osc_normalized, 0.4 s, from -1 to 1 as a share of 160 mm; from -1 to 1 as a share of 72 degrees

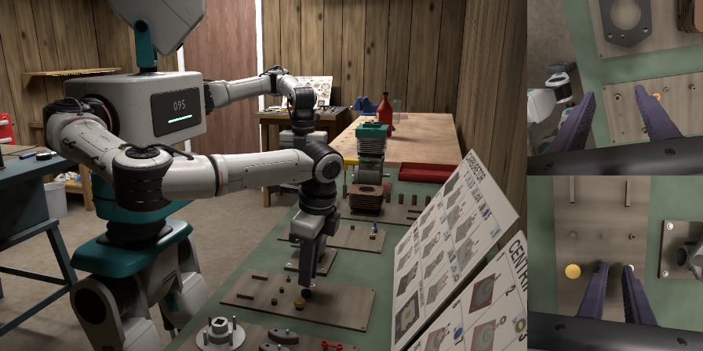R 502 -119 40, -15 16 -98, 9 98 15, 21. L 372 264 96, 0 0 -100, 100 3 0, 58. Base. Camera 732 -863 480, -38 88 -28, 92 39 -3

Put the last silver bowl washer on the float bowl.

[0.025, -0.055, -0.002, -0.076, -0.119, 0.323, 0.58, 0.000, 0.000, 0.000, 0.000, 0.000, 0.000, 0.10, 0.000, 0.000, 0.000]
